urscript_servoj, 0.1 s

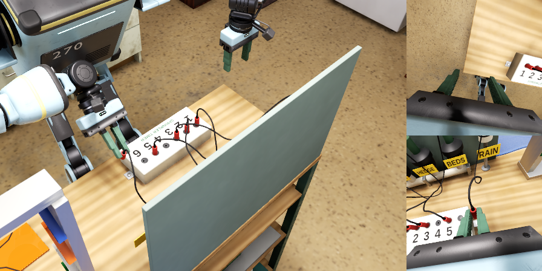R joints 126 35 -103 137 -137 87 -77, 473 -107 119, 70 5 -71, 7 -100 -1, 13. L joints 132 69 -92 122 100 -96 58, 420 323 157, 0 -1 -100, 8 -100 1, 66. Torso joints 383. Camera 1106 -398 981, -48 43 -76, 63 78 4
servoj([2.1994, 0.6128, -1.7982, 2.3858, -2.3866, 1.5271, -1.3484]) # right
rq_move(226) # right
servoj([2.3111, 1.2021, -1.6137, 2.1216, 1.7428, -1.6670, 1.0097]) # left
rq_move(102) # left
set_torso([0.383])

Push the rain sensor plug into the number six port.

servoj([2.1663, 0.4949, -1.8654, 2.3943, -2.6093, 1.6323, -1.2275]) # right
rq_move(255) # right
servoj([2.3139, 1.2021, -1.6117, 2.1214, 1.7452, -1.6691, 1.0099]) # left
set_torso([0.381])
